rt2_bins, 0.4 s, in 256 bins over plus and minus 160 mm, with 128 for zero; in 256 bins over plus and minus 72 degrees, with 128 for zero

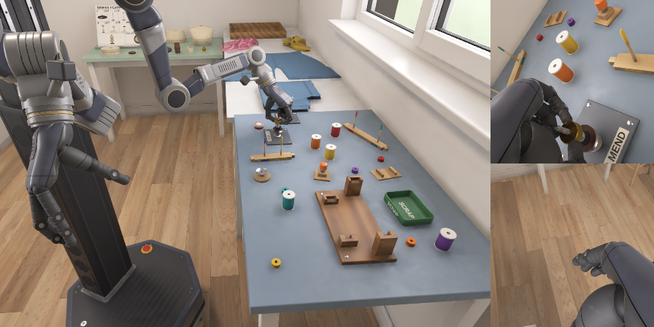R 347 -274 255, 52 19 -83, -15 -94 -31, 96, tips 15 -12 123, 21 106 124, 4 106 125, -13 107 122, -28 104 102. L 414 456 55, 0 0 -100, -99 14 0, 10, tips 17 -29 106, 18 -64 108, 6 -43 70, -10 -40 62, -21 -40 56. Base. Camera 704 -524 591, -32 76 -57, 92 39 -1

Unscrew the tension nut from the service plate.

0 128 128 128 128 128 128 0 128 128 128 128 128 128 128 128 128 128 128 128 128 128 128 126 128 128 128 128 202 255 128 128 128 128 128 128 128 128 125 128 128 126 128 128 126 128 128 128
